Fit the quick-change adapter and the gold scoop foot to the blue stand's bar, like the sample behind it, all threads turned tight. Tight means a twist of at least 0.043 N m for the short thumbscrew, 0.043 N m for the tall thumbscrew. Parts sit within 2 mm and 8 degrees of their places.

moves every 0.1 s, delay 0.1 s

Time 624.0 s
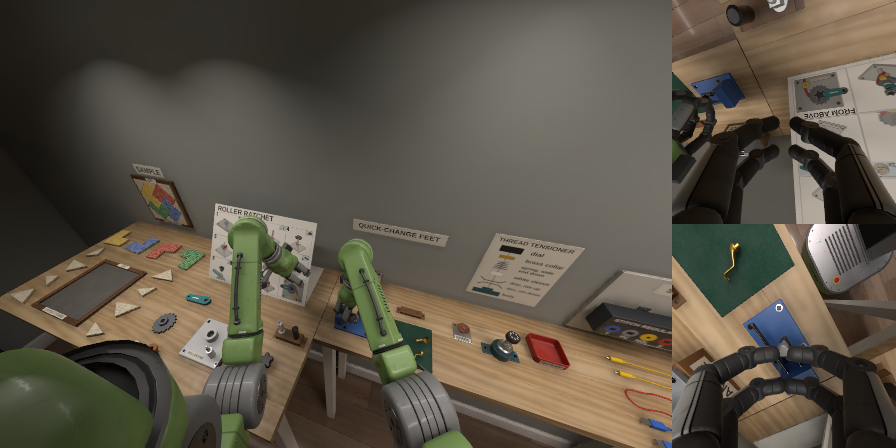C536 R508665352502600502420503440006t519489631i518511631m482506630r482494630e528622279 L465642369533590529420510559010t518513647i518487647m482487646r482513647e449628286

R507500501500543501500
R507500500499543501500
R507500499499544501500
R507500498500544501500
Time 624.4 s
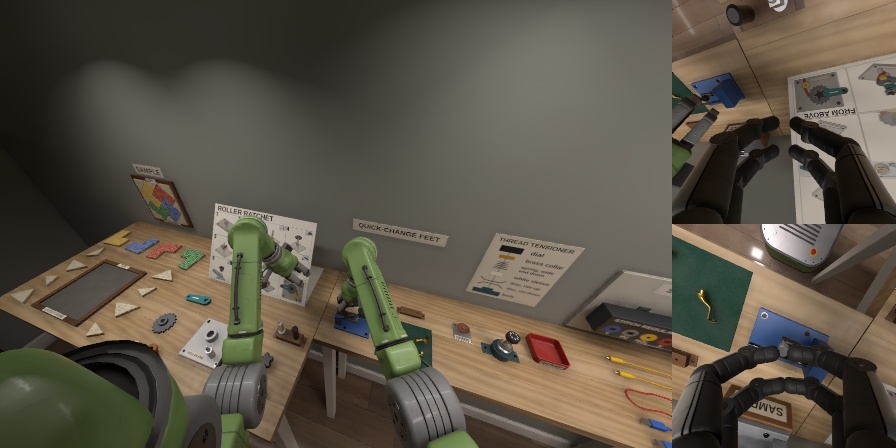C536 R510665353501600501400501497006t519489631i518511631m482506630r482494630e530619279 L465642369533590529420510559010t518513647i518487647m482487646r482513647e449628286

R506499496500543500500
R506500495500544500500
R506500495500544500500
R505500495501544500500
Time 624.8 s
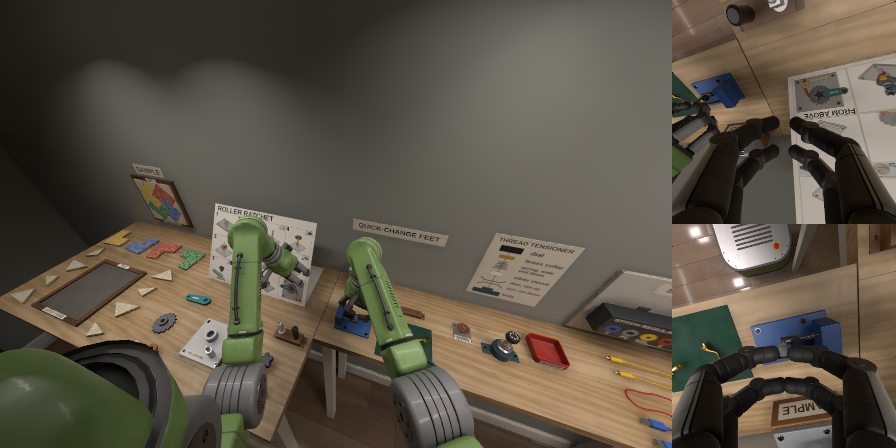C536 R513665352500600500417500556006t519489631i518511631m482506630r482494630e531616278 L465642369533590529420510559010t518513647i518487647m482487646r482513647e449628286

R504499494501544500500
R503500493500544500500
R502500493500543500500
R501500492500544501500
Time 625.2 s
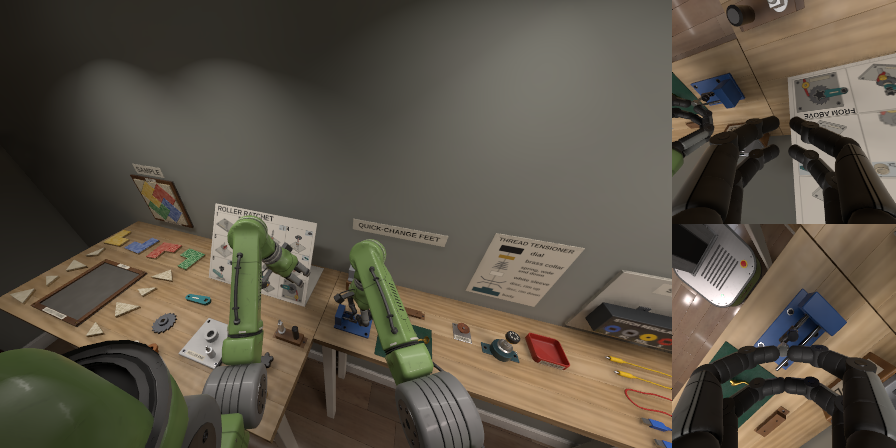C536 R514665350500600500466500594006t519489630i518511631m482506630r482494630e532613276 L465642369533590529420510559010t518513647i518487647m482487646r482513647e449628286

R500500492500544500500
R499500492500544500500
R498500493500543500500
R497500493500543500500
